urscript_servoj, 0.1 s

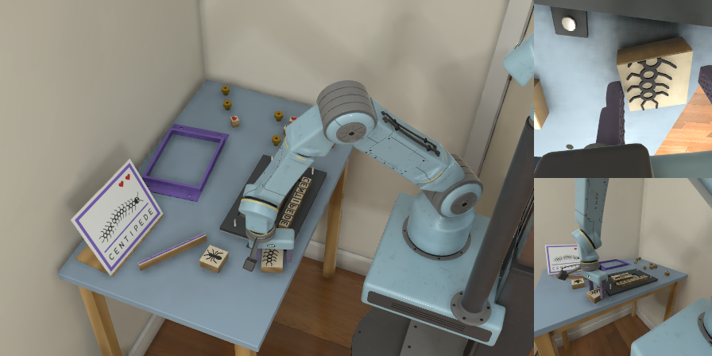R joints -43 39 -15 120 15 28 74, 435 226 31, 0 -1 -100, -94 -34 0, 61. Torso joints 461. Base. Camera 34 1140 1331, 27 -64 -72, -92 -39 0
servoj([-0.7461, 0.6804, -0.2609, 2.0888, 0.2671, 0.4861, 1.2831])
rq_move(38)
set_torso([0.461])
set_base([0.000, 0.000, 0.0000])

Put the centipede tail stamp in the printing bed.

servoj([-0.7422, 0.6881, -0.2548, 2.0929, 0.2757, 0.4716, 1.2833])
rq_move(177)
